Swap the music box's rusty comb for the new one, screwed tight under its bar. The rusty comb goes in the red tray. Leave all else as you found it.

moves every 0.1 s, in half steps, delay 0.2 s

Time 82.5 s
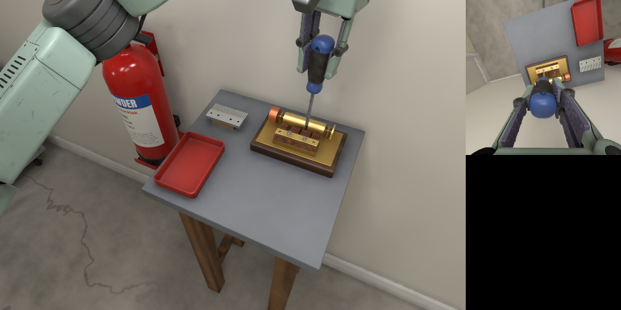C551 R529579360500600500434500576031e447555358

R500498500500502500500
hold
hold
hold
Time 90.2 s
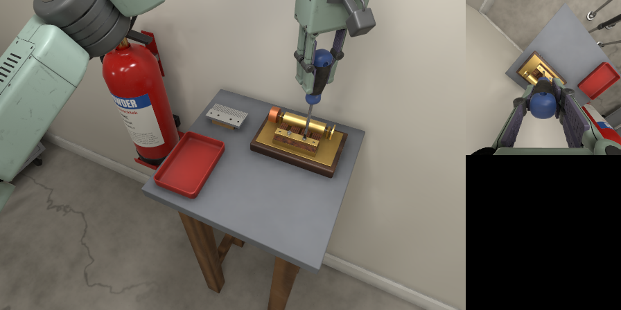C551 R529585360500600500413500451031e443553360

R497506501500382500500
R498506499500380500500
R498506499499378502500
R500506500499380502500
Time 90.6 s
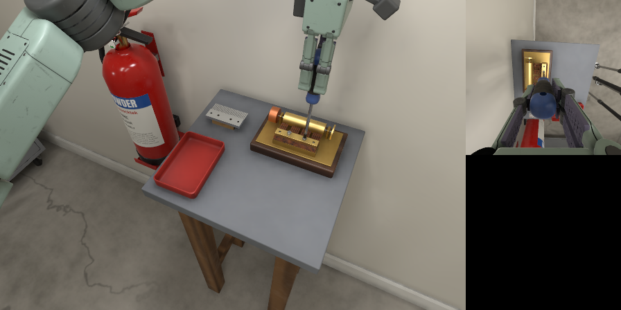C551 R528585360501600500470500405031e442551359

R498506499499380502500
R498506499500380500500
R499506497500380500500
R501506498499378502500e500492496
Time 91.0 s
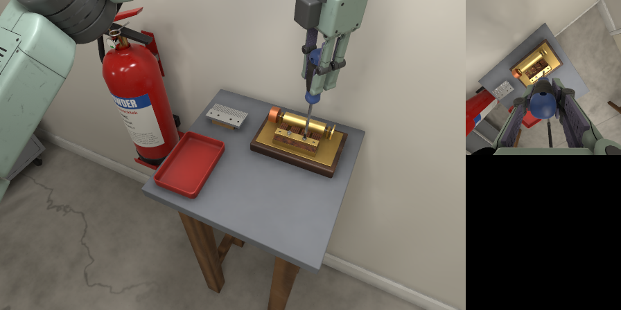C551 R528585360501600500561500420031e441546358

R501506498499380502500e502504501
R501506498497378501500
R501506498498382499500e499502502
R502506501500380500500e501506503
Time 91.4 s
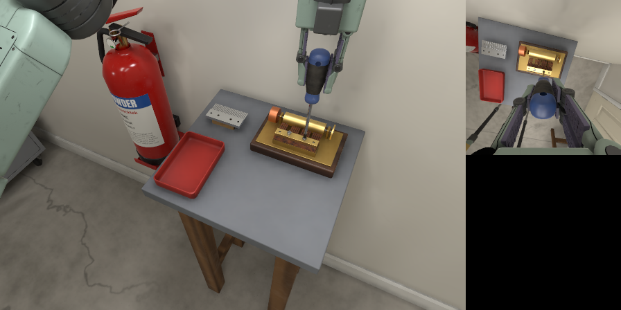C551 R528585360500600500599500484031e440545357

R502504501499388502500
R502496501499426502500
R500490500500480500500
R500488500500542500500
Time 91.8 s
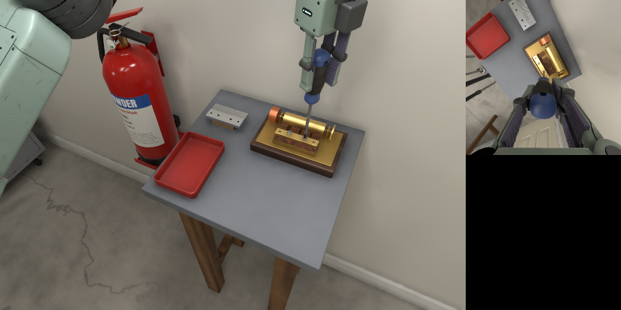C551 R529585359500600500580500559031e441545357

R499492502500592500500
R499500502500618500500
R499500502500622500500
R499500502500622500500
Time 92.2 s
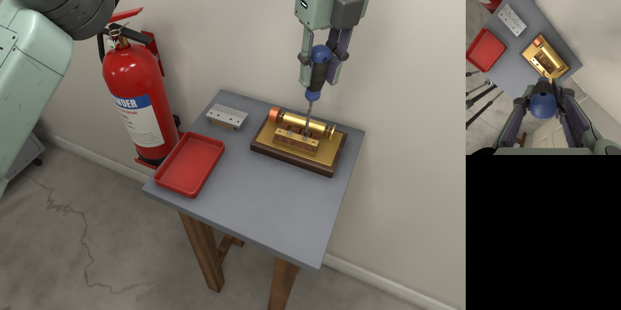C551 R528583360500600500599500513031e441546358

R499498502500624500500
R499500502500624500500
R500500500500624500500e501508503
R502500501500626500500
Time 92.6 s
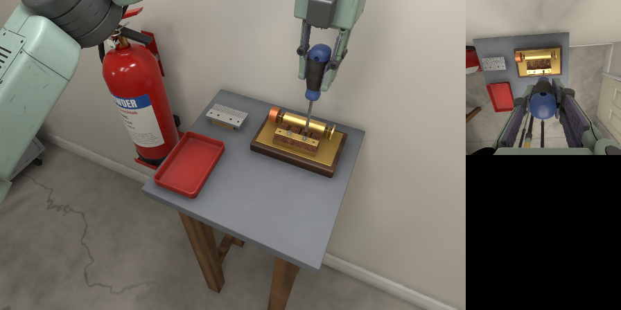C551 R528583360500600500573500431031e442550359

R502500501500622500500
R502500501500624500500
R502500501501622498500
R502500501500624500500
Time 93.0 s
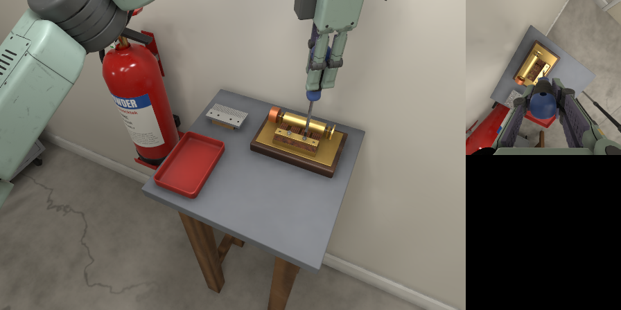C551 R528583360500600500502500400031e443551359

R502500501500624500500
R503500499500624500500
R501500498500624500500
R501500498500622500500
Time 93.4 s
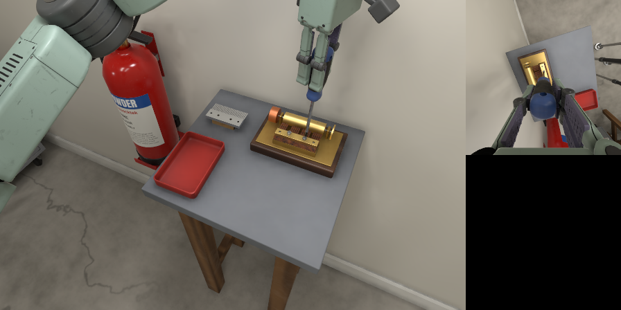C551 R529583360500600500423500436031e444554360

R501500498500624500500
R501498498500624500500e499494497
R501498498500620500500
R500500500500600500500
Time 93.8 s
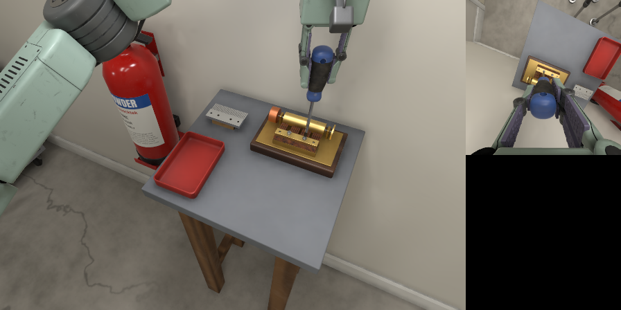C551 R529583360500600500402500520031e445556360

R500504500500572500500
R500510500500540500500
R499512497500514500500
R498510499
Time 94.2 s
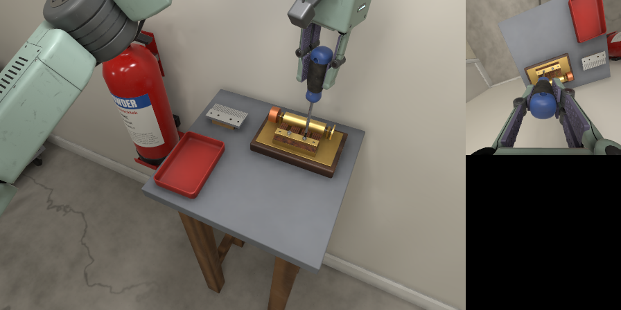C551 R529584360500600500434500575031e445556360

R500504500
hold
hold
R500506500500452500500
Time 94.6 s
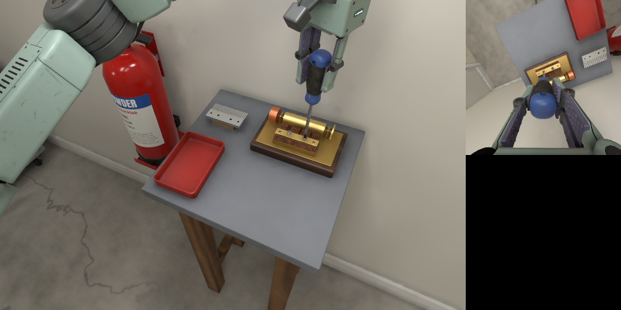C551 R529585360500600500436500577031e445557361

R501506503500404500500
R501506503498382499500
R501506503498380499500
R499506502500378500500
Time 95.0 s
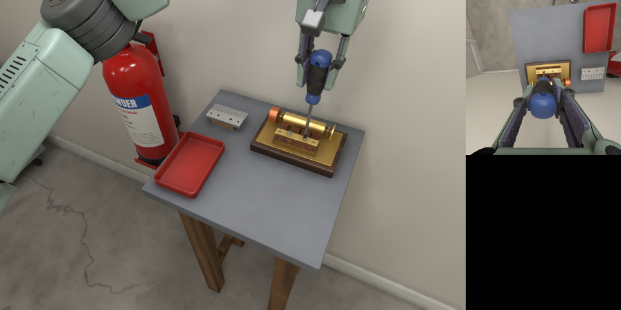C551 R529585360500600500406500534031e444555360

R499506502500380500500
R499506502498382499500
R499506502497378501500
R499506502499378502500
